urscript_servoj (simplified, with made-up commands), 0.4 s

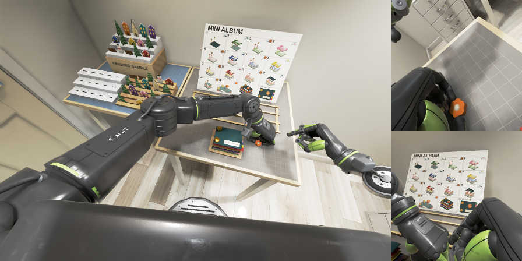R joints 113 112 -140 128 -66 2 173, 380 -305 121, 38 65 -66, 92 -17 36, 0, tips 21 44 80, 17 48 125, 6 44 74, -10 40 66, -22 39 60. L joints 71 -14 -93 52 101 -51 -47, 410 -239 -4, 0 0 -100, 24 97 0, 13, tips 17 -27 106, 17 -66 107, 6 -43 74, -10 -40 66, -22 -39 60. Torso joints 392. Base. Head 5 57. Camera 91 2 548, 55 5 -83, 9 -100 0
right: servoj([1.9755, 1.9471, -2.4496, 2.2363, -1.1457, 0.0432, 3.0262])
right: rq_move(255)
right: set_thumb([0.021, 0.044, 0.080])
right: set_index([0.017, 0.048, 0.125])
right: set_middle([0.006, 0.044, 0.074])
right: set_ring([-0.010, 0.040, 0.066])
right: set_little([-0.022, 0.039, 0.060])
left: servoj([1.2331, -0.2465, -1.6315, 0.9128, 1.7600, -0.8912, -0.8210])
left: rq_move(221)
left: set_thumb([0.017, -0.027, 0.106])
left: set_index([0.017, -0.066, 0.107])
left: set_middle([0.006, -0.043, 0.074])
left: set_ring([-0.010, -0.040, 0.066])
left: set_little([-0.022, -0.039, 0.060])
set_torso([0.392])
set_base([0.000, 0.000, 0.0000])
set_head([0.0861, 0.9873])

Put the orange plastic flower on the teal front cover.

left: servoj([1.2344, -0.2428, -1.6335, 0.9204, 1.7572, -0.8910, -0.8157])
left: rq_move(255)
left: set_thumb([0.018, -0.032, 0.104])
left: set_index([0.018, -0.060, 0.105])
left: set_middle([0.006, -0.043, 0.071])
left: set_ring([-0.010, -0.040, 0.063])
left: set_little([-0.021, -0.039, 0.057])
set_base([0.000, 0.000, 0.0003])
